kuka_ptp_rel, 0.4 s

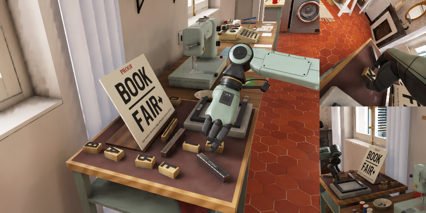R joints 24 1 96 39 -89 -105, 506 -48 28, 28 -6 -96, 22 98 0, 24, tips 19 26 149, 19 86 150, 8 53 90, -13 48 80. Torso joints 740. Base. Camera 547 632 484, 16 -88 -44, -99 -14 -6

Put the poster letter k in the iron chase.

PTP_REL {A1 0.01, A2 0.00, A3 -0.32, A4 0.00, A5 0.24, A6 -0.21}
GRIP(20.3)
SET_thumb({thumb_x 0.1, thumb_y 4.9, thumb_z 0.2})
SET_index({index_x 0.3, index_y -3.3, index_z 0.0})
